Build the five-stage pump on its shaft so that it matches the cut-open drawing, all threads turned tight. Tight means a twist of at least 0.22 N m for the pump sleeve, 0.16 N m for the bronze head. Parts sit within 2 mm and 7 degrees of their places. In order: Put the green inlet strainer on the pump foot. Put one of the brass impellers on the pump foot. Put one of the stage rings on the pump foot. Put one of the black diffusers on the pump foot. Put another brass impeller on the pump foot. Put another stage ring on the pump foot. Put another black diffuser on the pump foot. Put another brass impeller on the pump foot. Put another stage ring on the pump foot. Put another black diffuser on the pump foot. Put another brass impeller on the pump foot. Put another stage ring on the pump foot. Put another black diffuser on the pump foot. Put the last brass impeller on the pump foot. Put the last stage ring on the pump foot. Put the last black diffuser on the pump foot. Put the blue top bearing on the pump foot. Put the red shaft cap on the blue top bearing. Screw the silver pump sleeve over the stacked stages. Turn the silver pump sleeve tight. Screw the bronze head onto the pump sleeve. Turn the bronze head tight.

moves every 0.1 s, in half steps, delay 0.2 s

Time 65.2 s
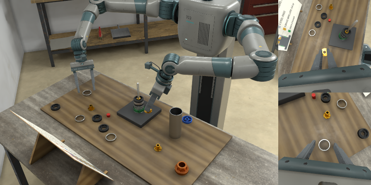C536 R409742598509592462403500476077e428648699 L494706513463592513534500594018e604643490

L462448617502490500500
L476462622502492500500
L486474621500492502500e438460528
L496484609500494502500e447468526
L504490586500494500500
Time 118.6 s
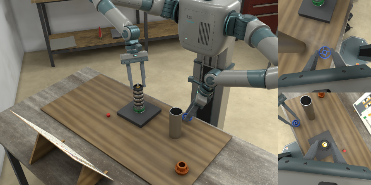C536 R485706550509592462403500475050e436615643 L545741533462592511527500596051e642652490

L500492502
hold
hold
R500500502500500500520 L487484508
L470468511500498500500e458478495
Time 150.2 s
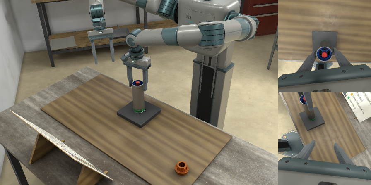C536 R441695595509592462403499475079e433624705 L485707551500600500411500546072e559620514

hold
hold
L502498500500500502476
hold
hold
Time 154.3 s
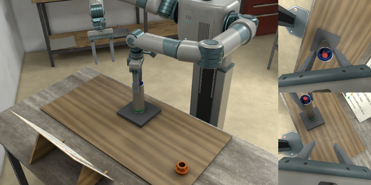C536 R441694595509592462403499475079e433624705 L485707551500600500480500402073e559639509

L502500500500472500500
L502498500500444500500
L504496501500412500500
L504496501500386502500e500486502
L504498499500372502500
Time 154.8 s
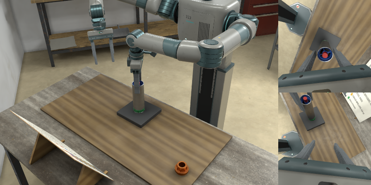C536 R441695595509592462403500475079e433624705 L485708551500600500494500400073e559639509

L504498499500364500500
L504498501502364500500
L502498500502362500500
L502498500500362500500e497484506
L504498501500362500500
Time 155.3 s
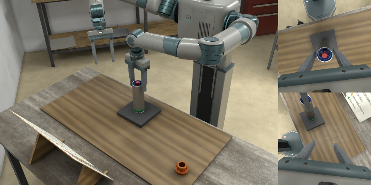C536 R441695595509592462403499475079e433624705 L485707551500600500576500434073e559636510

L504498501500364500500
L504498501500364500500
L504498501500362500500
L502498500500362502500e499478506
L502498500500362502500
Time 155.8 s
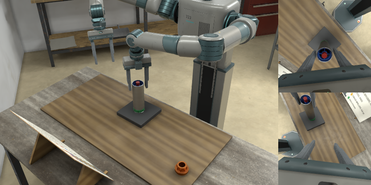C536 R441695595509592462403499475079e433624705 L485708551500600500595500530073e559633510

L504498501500362502500
L504498501500362500500
L504498501500364500500
L502498500500364500500
L504498501500364500500
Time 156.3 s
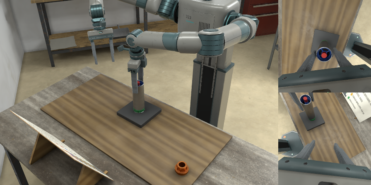C536 R441695595509592462403499475079e433624705 L485708551500600500524500597073e559628512

L502496500500362502500e498474510
L504498499500366502500
L504498501500382502500
L504498501500404500500
L504498501500438500500
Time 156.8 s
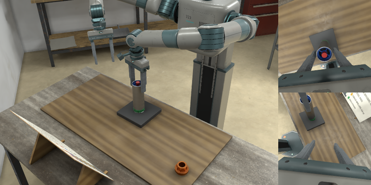C536 R441695595509592462403499475079e433624705 L485708551500600500430500571073e559623513

hold
hold
hold
L502498500
L502498500500500500476
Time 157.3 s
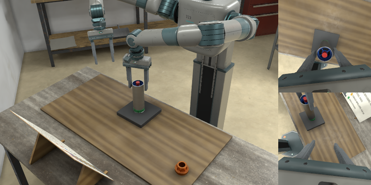C536 R441695595509592462403499475079e433624705 L485708551500600500406500534072e559620514

hold
hold
hold
L504498501500504500500
L504498501500528500500
L504498501500556500500
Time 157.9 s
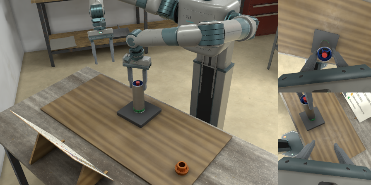C536 R441695595509592462403499475079e433624705 L485708551500600500406500534059e559620514

L504498501500590500500
L504498501500614500500e497524493
L504498501500628500500
L504498501500634500500
L502498500500636500500
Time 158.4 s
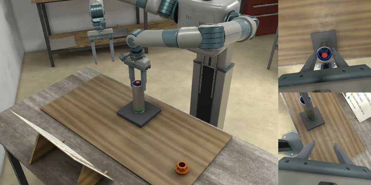C536 R441695594509592462403499475079e433624705 L485708551500600500431500572059e559623513

L502498502500638500500
L502498502500638500500
L502498502500638500500e494522499
L502498502500638500500
L504498503500636500500
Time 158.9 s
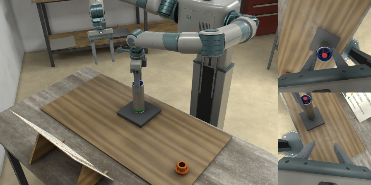C536 R441695594509592462403499475079e433624705 L485708551500600500524500597059e560629511

L504498503500636500500
L503498505500638500500
L503498505500638500500
L503498505500638500500e494516501
L503498505500638500500
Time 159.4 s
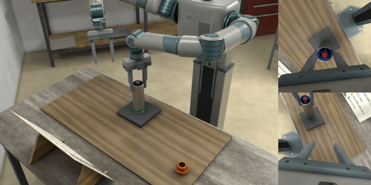C536 R441695594509592462403500475079e433624705 L485708550500600500595500530059e560633510

L505498505500638500500
L505498505500638500500
L505498505500636500500
L505498505500636502500
L506498503500634502500e496510501
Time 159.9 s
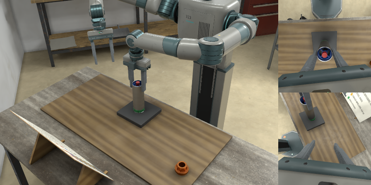C536 R441695594509592462403499475079e433624705 L484708550500600500575500434059e559636510

L506498503500620502500
L506498503500598502500
L506498503500564500500
hold
R502498500
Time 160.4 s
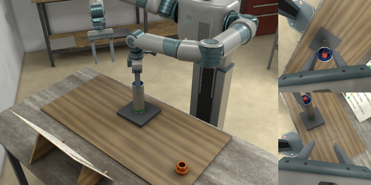C536 R441695595509592462403499475079e433624705 L485708551499600500495500400059e560639509

hold
hold
L502498502500502502519
hold
hold
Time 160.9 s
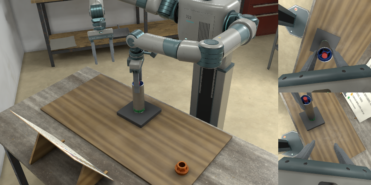C536 R441695594509592462403499475079e433624705 L485708551500600500481500402059e559639509

L504498501500502500500
L504496501
L504478501
L504454501
L507424497500496500500
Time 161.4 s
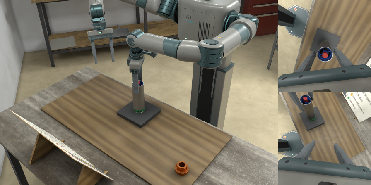C536 R441694595509592462403499475079e433624705 L485708551500600500480500402078e559639509

L515412492500488500500
L543436475500464500500
L572474455500438500503
L597510439500418500500
L607526433502410500500e603504442
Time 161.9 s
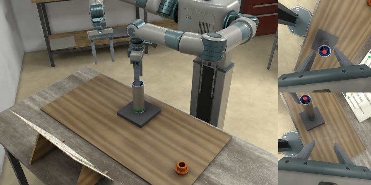C536 R441694595509592462403499475079e433624705 L487695550500600500487500401078e562631509

L609534433502406500500
L606536435500406500500
L602538436500406498500
L596538433500406498503
L588536425502406498500
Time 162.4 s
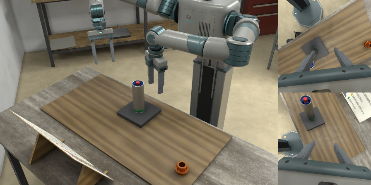C536 R441694594509592462403499475079e433624705 L508699536499600500550500413081e584632497

L580536420502406500500e597516476
L571538417500406500500
L561538413500406500500
L550536409500406498500
L541536403500406500500
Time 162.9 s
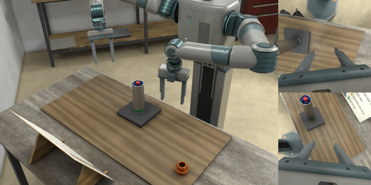C536 R441695594509592462403499475079e433624705 L526708520499600500594501467084e606635490

L529538399500406500500
L520538396500408500500e527520496
L510536390498408500500e511518498
L503536385498408500500e500518498
L493536383498406500500e484522499
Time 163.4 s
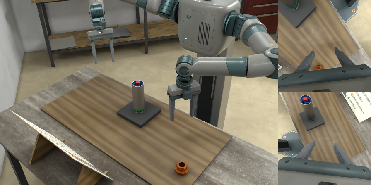C536 R441694594509592462403499475079e433624705 L533716499500600501593500535084e618641488

L488538380498406500500e467522501
L484538380498406500500
L482538379498408502500
L483540386498412502500
L485546398498422502500
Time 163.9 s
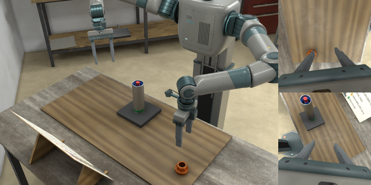C536 R441695594509592462403499475079e433625705 L532725474501600501548499588084e615645488

L490548429498444502500
L494546461496468501500
L499532484
hold
hold
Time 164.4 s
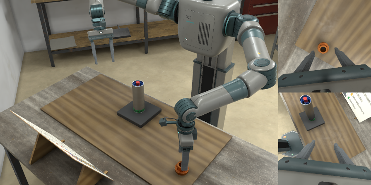C536 R441695594509592462403499475079e433625705 L529735454500600501499499600084e606652489

hold
L500498502500500500500
hold
hold
hold
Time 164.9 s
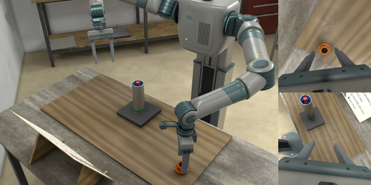C536 R441694594509592462403499475079e433625705 L529737454500600500497500600084e605653489

L504498501
L504500501
L504510501
L502524500
L502534500
L502538500
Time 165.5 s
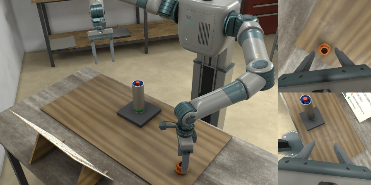C536 R441694594509592462403499475079e433625705 L529738454500600500497500600084e605653489

L502534500
L502528500
L502516500
L504508503500500500464
hold
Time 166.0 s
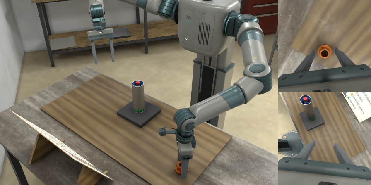C536 R441694594509592462403499475079e433625705 L529745453500600500497500600084e604657490

hold
L502498500
L502494500
L501478504500498500500
L498456510500494500500
L486432532500478502500
L476416559500462502500
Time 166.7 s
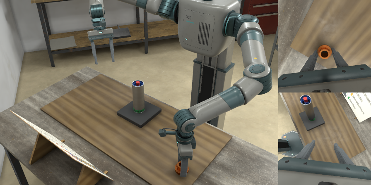C536 R441695594509592462403499475079e433625705 L529745453500600500497500600059e604658490

L466414583500444500500e489446502
L459418599500434500500
L456424606500428500500
L454426608502426500500
L454426608502426500500
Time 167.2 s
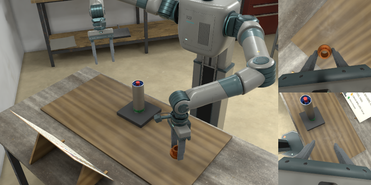C536 R441694595509592462403499475079e433625705 L523730466500600500468500595059e605648489

L454424608502426500500
L455424608500426500500
L455426608502426500500
L455428608502426500500
L453430610502426500500
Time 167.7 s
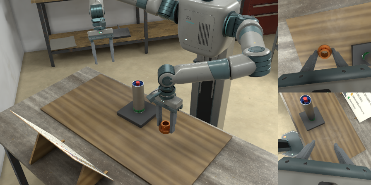C536 R441694594509592462403499475079e433625705 L513715488500600500423500564059e598638492

L453434612500424500500
L453438614500424500500
L452446616500422500500e429450539
L452454618500422500500e424452544
L450462619500422500500e421456550
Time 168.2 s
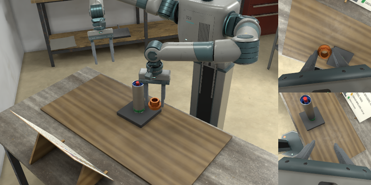C536 R441695594509592462403499475079e433625705 L502701512500600500401500513059e586628497

L449470621502424500500e420462554
L450478617502426500500
L455484612502432500500
L464492591500444500500
L475494567500460502500
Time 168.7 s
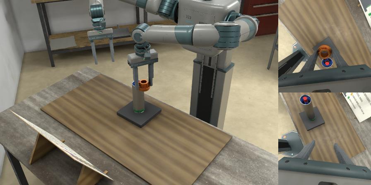C536 R441695595509592462403499475079e433624705 L490694537500600500409500458059e570618507

L488496536500476502500
L497496516
hold
hold
hold
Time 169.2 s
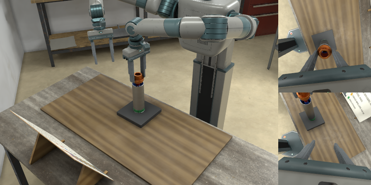C536 R441695595509592462403499475079e433624705 L485694551500600500425500434059e562614515

hold
L504502503
L504510503
L504516503
L504518501
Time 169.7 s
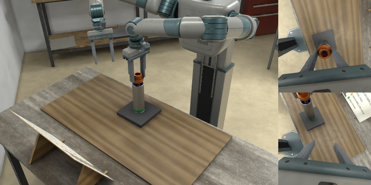C536 R441695595509592462403499475079e433624705 L485694551500600500425500434059e561614515

L504516501
L504512501
L502506500
hold
hold
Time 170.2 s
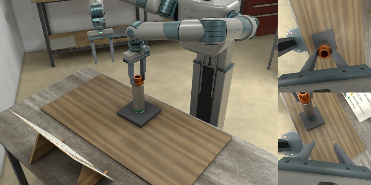C536 R441695594509592462403499475079e433624705 L484698551500600500425500434059e561617514

L504500501500524500500
L504500501500552500500
L504500501500586500500
L504500501500608500500
L504500501500622500500
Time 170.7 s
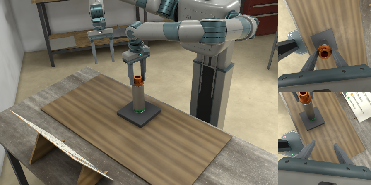C536 R441695595509592462403499475079e433624705 L484698551500600500418500443059e561618514

L504500501500628500500
L504500501500630500500
L504500501500630500500
L502500500500628500500
L502500500500628500500
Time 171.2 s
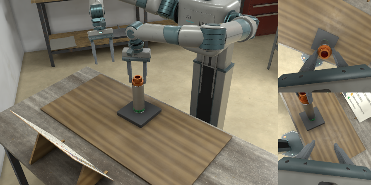C536 R441694595509592462403499475079e433624705 L485698551500600500403500526059e560623512

L502500500500628500500
L502500500500630500500
L502500500500630500500e494520499
L502500502500628500500
L502500502500628500500
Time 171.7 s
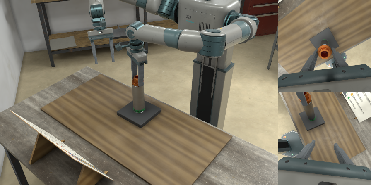C536 R441694594509592462403499475079e433624705 L485698551500600500466500594059e560629511

L502500502500628500500
L502500502500630500500
L502500502500630500500
L502502502500630502500
L502502502500628502500
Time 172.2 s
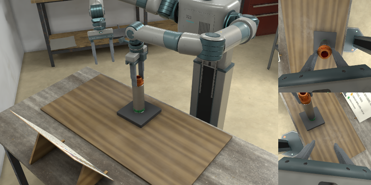C536 R441695594509592462403499475079e433624705 L485698551500600500557500582059e559632510

L501502504500628500500
L501502504500630500500
L503502505500630500500e498514500
L503502505502630500500
L503502505502628500500
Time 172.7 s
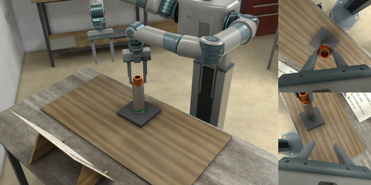C536 R441694594509592462403499475079e433624705 L485698550500600499600500501059e559636510

L503502505502628500500
L504502503500630500500
L504502503500630500500
L504502503500630500500
L506502503500626500500
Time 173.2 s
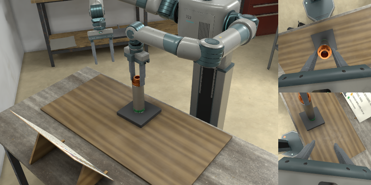C536 R441694595509592462403499475079e433624705 L484698551499600500558500419059e559638510

L506502503500610500500
L506502503500590500500
L506502503500558498500
hold
hold
